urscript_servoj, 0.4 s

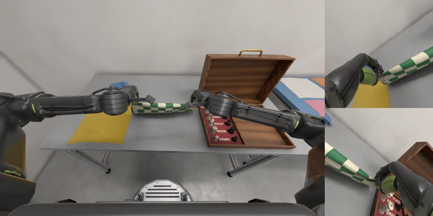R joints 71 54 -81 126 26 -73 75, 502 -172 104, 29 1 -96, 96 6 29, 0, tips 17 44 122, 24 58 124, 5 55 123, -10 43 56, -22 42 51. L joints 86 45 -89 131 33 -90 90, 477 131 147, 28 2 -96, -96 -6 -29, 0, tips 16 -45 122, 23 -54 124, 5 -53 123, -10 -43 56, -22 -41 51. Torso joints 344. Base. Head 0 49. Camera 100 0 530, 66 0 -75, 0 -100 0
servoj([1.2450, 0.9482, -1.4189, 2.2026, 0.4526, -1.2738, 1.3142]) # right
rq_move(255) # right
set_thumb([0.017, 0.044, 0.122]) # right
set_index([0.024, 0.058, 0.124]) # right
set_middle([0.005, 0.055, 0.123]) # right
set_ring([-0.010, 0.043, 0.056]) # right
set_little([-0.022, 0.042, 0.051]) # right
servoj([1.4972, 0.7803, -1.5577, 2.2845, 0.5693, -1.5669, 1.5648]) # left
rq_move(255) # left
set_thumb([0.016, -0.045, 0.122]) # left
set_index([0.023, -0.054, 0.124]) # left
set_middle([0.005, -0.053, 0.123]) # left
set_ring([-0.010, -0.043, 0.056]) # left
set_little([-0.022, -0.041, 0.051]) # left
set_torso([0.344])
set_base([0.000, 0.000, 0.0000])
set_head([-0.0012, 0.8505])

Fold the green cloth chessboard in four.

servoj([1.1903, 0.9957, -1.4685, 2.2769, 0.3428, -1.2537, 1.3720]) # right
set_thumb([0.018, 0.064, 0.112]) # right
set_index([0.021, 0.046, 0.120]) # right
set_middle([0.005, 0.046, 0.119]) # right
servoj([1.4222, 0.7680, -1.6256, 2.3787, 0.4336, -1.6564, 1.6680]) # left
set_thumb([0.018, -0.065, 0.112]) # left
set_index([0.021, -0.043, 0.120]) # left
set_middle([0.005, -0.044, 0.119]) # left
set_ring([-0.011, -0.042, 0.057]) # left
set_base([0.000, 0.000, 0.0001])
